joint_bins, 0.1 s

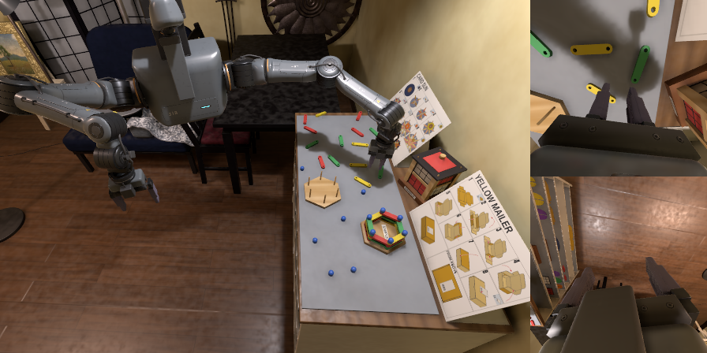R joints 132 38 -122 110 -76 29 156, 463 -222 277, 0 0 -100, 0 -100 0, 94. L joints 105 69 -132 50 -72 22 38, 411 720 87, -1 0 -100, 57 82 -1, 32. Torso joints 522. Base. Camera 1121 44 1011, -65 16 -75, 28 96 -4

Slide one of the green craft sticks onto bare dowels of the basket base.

132 127 129 127 125 132 126 255 120 116 116 100 130 151 112 86 119 128 128 128
